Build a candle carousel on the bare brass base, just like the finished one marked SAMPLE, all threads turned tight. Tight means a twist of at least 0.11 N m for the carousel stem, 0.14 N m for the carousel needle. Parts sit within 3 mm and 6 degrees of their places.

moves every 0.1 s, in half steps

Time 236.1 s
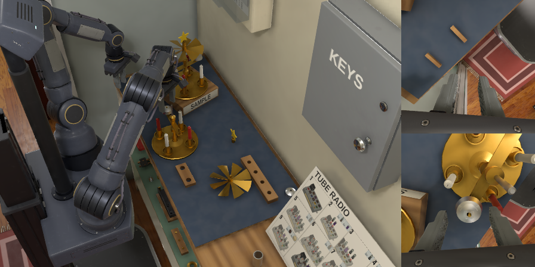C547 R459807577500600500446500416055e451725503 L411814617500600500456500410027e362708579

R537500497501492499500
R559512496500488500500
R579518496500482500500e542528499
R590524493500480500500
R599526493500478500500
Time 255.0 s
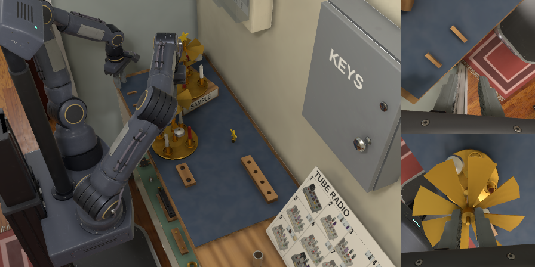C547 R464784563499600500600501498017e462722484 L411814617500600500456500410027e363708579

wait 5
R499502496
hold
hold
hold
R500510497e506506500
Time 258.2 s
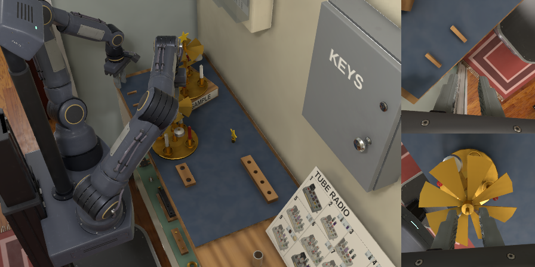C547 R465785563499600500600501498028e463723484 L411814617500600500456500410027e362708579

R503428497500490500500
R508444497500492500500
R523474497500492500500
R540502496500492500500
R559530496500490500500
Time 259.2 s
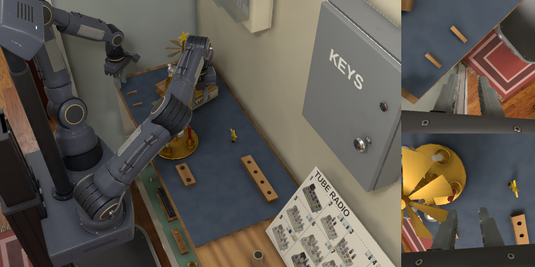C547 R489788563499600499598501518028e472732487 L411814617500600500456500410027e362708578

R576580496501486499500
R576578496501486499500
R575580497501484499500
R569574497501486499500
R557566496501488499500
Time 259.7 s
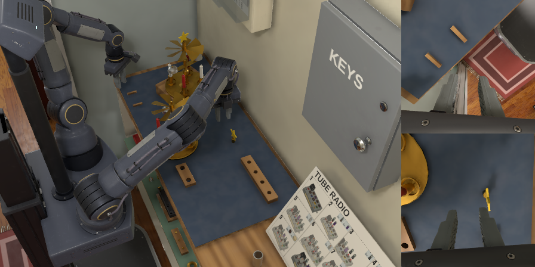C547 R512812563500600500594500534028e481746490 L411814617500600500456500410027e362708578

R545558496499490499500
R532546498500494500500
R521536498501496499500
R510522498
R501506499
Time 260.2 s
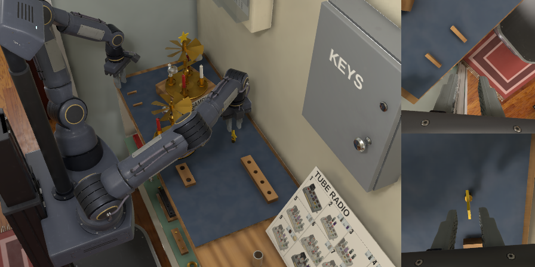C547 R520823562500600500592500540028e484754493 L411814617500600500456500410027e362708578

hold
hold
R497516500
R496532501e508518500
R497546500e510524501
R500554497
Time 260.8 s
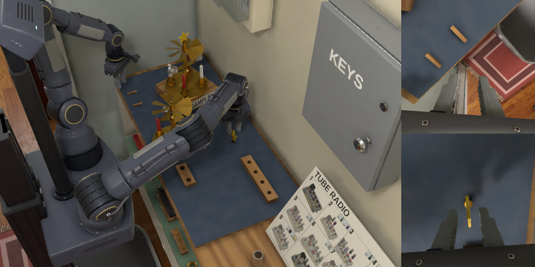C547 R520829563500600500592500539028e486758493 L411814617500600500456500410027e362708578

R497550497
R497542497
R500532497
R500524497
hold
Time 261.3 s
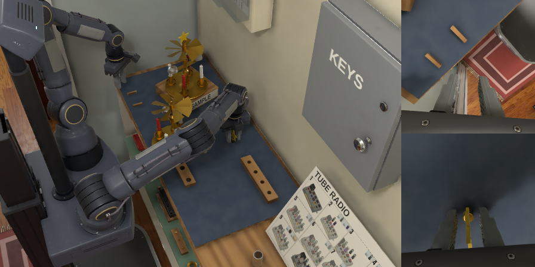C547 R520839563500600500592500539028e487762494 L411814617500600500456500410027e362708578

R499504499
hold
hold
R499500499500498500479
hold
hold
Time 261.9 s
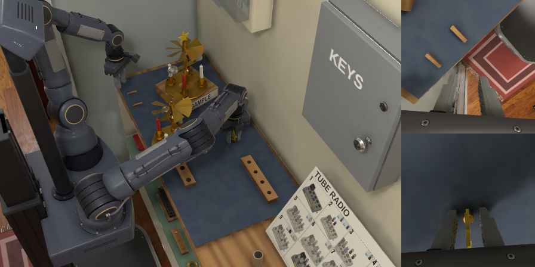C547 R520840563500600500592500540028e487762494 L411814617500600500456500410027e362708578

R499502496
hold
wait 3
R499500499
R499494499
R499488499
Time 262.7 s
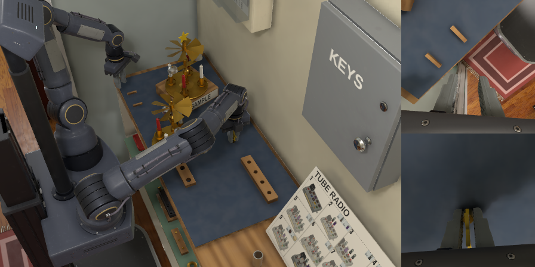C547 R520839563500600500592500540013e487762494 L411814617500600500456500410027e362708578

R500484497
R500486497
R499486499
R499484499
R499476499
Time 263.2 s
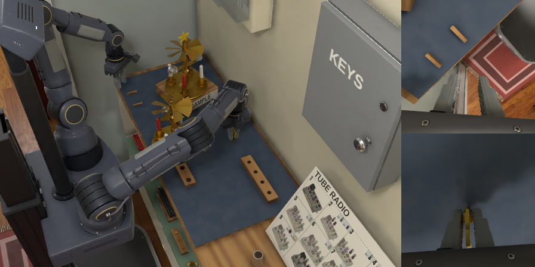C547 R520836563500600500592500540013e487760494 L411814617500600500456500410027e362708578

R499468499
R496454499
R492442503
R475436509
R456434519
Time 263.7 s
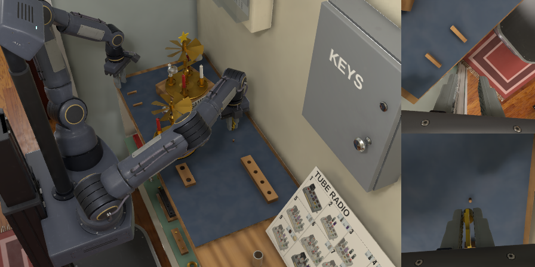C547 R518821564500600500592500540013e484753494 L411814617500600500456500410027e362708578

R438434529
R428436534
R426438537
R423442537e469476526
R421444535
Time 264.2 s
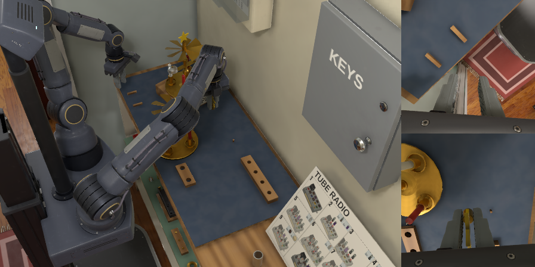C547 R499804574501600500592499540013e475744499 L411814617500600500456500410027e362708578

R420444534
R418446527
R417446520
R419444503
R428450483500502500500
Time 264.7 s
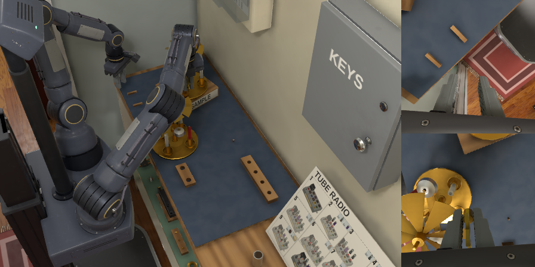C547 R477788581501600500592499540013e465736503 L411814617500600500456500410027e362708578

R441462457
R459476438
R472484434e506466436
R478492437
R485506452
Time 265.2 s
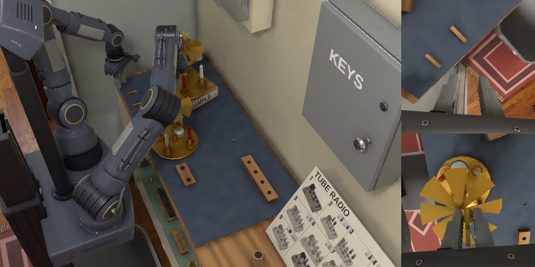C547 R465781567501600500592499539013e464726488 L411814617500600500456500410027e363708579

R490514468 L499502499
R495510485
R500504492
hold
hold
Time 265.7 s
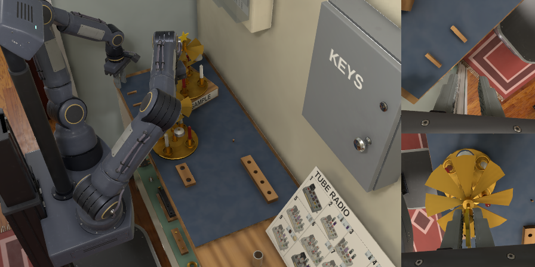C547 R464783563500600500592500539013e465724484 L411814617500600500456500410027e363708579

R499510499500498500500
R499520499501496501500
R500524497
R500522497
R500520497
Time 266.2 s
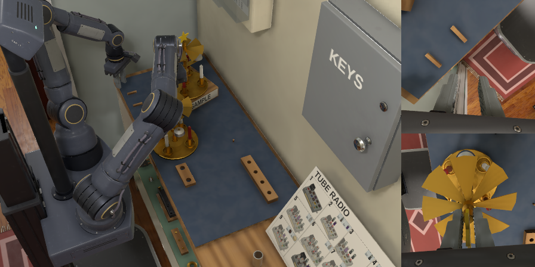C547 R464787563500600501591500541013e466725484 L411814617500600500456500410027e363708579

R500516497
hold
hold
R497502497
R497502497500498500500
hold
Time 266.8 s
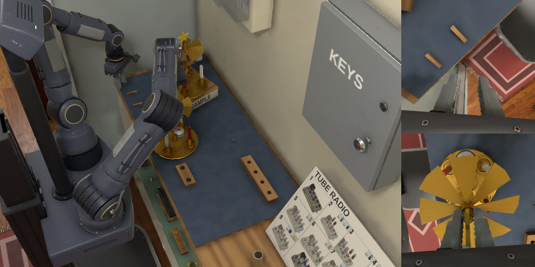C547 R464789563500600500591500542013e466725484 L411814617500600500456500410027e363708579

hold
R500502497500500500510
hold
hold
hold
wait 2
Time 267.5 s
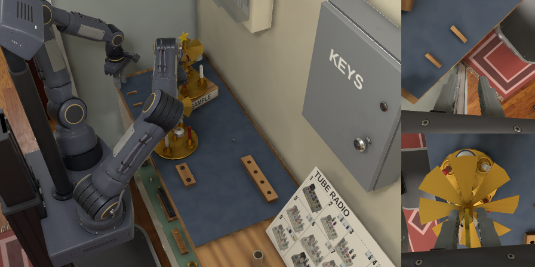C547 R464789563500600500591500542023e466726485 L411814617500600500456500410027e363708579

R497498497
R497482497
R500462497
R500444497
R499434496
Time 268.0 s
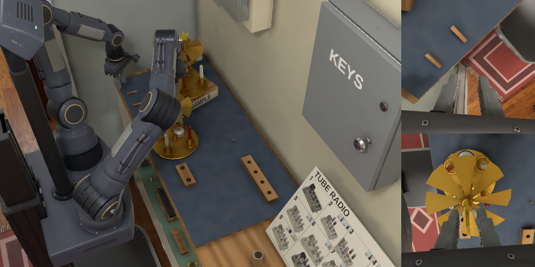C547 R464781563500600500591500541023e464724484 L411814617500600500456500410027e363708579

R497442497
R499456496
R498472487
R494488475
R491502455
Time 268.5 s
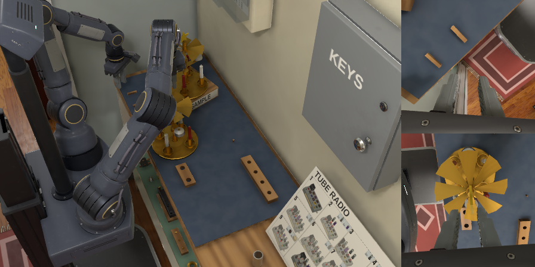C547 R464771560500600500591500542023e462721482 L411814617500600500456500410027e363708579

R488510438e500484439
R484516421
R483522408
R480526400
R480528397
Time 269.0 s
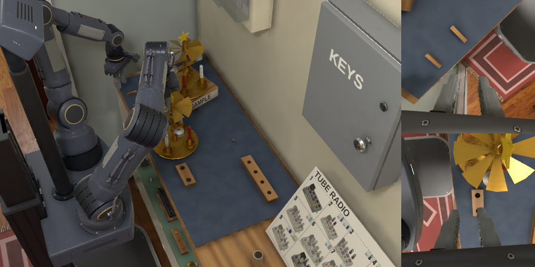C547 R459776536500600501591500542023e458715460 L411814617500600500456500410027e363708579

R480528400
R481528407
R483530417
R486530428
R489528448
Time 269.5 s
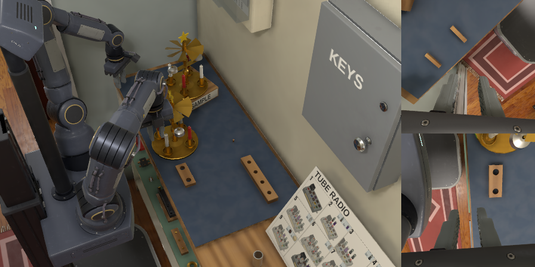C547 R455784514500600501591500541023e441710440 L411814617500600500456500410027e363708579

R492526465
R495516482
hold
hold
hold
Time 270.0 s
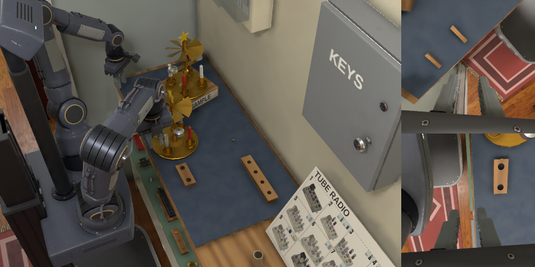C547 R454786511500600500591500542023e436709437 L411814617500600500456500410027e363708579

hold
hold
hold
hold
hold
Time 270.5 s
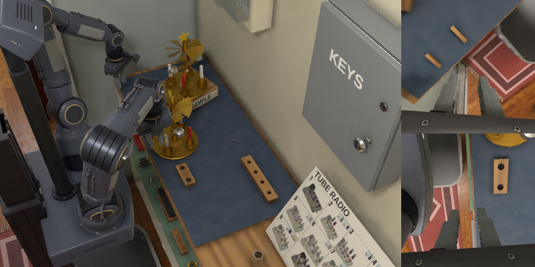C547 R454786511500600500591500542023e436709437 L411814617500600500456500410027e363708579

done
